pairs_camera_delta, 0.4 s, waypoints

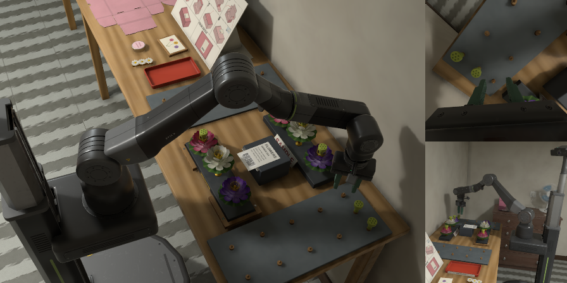R 383 129 1394, -1 65 76, -96 -22 16, 40. Base. Camera 2060, 0 -65 -76

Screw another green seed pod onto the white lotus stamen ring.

position x=+44 y=+40 z=+12 rotation rx=+0.2 ry=-15.0 rz=-18.2 | base forward=+0 left=+0 turn_left=+0.0
